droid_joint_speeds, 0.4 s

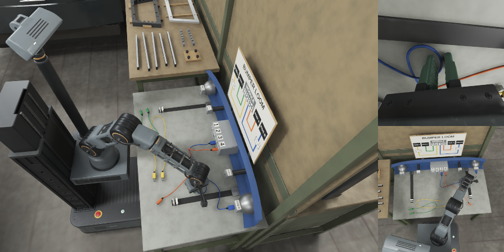R joints 29 37 83 3 63 -140, 514 -246 13, -2 7 -100, -94 -33 0, 16. Torso joints 278. Base. Camera 401 -647 1092, 10 57 -81, 99 -13 3

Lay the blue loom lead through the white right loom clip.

[0.00, -0.01, 0.02, 0.00, -0.01, 0.01, 0.91, 0.000, 0.000, 0.000, 0.000]
